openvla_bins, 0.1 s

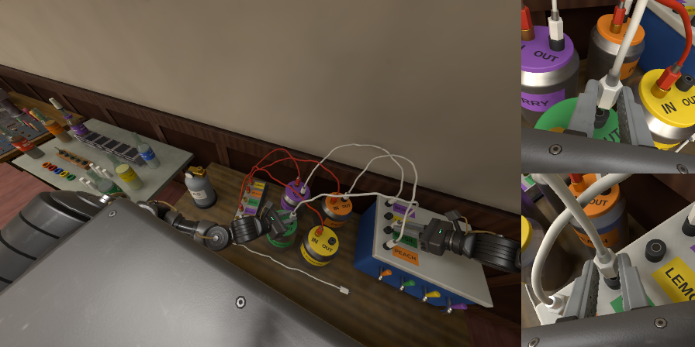R 500 189 624, -49 -6 87, 77 -50 39, 21. L 117 165 672, 81 -7 58, 46 68 -56, 21. Base. Camera 1610, 0 -64 -77

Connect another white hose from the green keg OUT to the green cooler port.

128 130 131 129 128 128 0 128 130 131 128 128 128 0 128 128 128
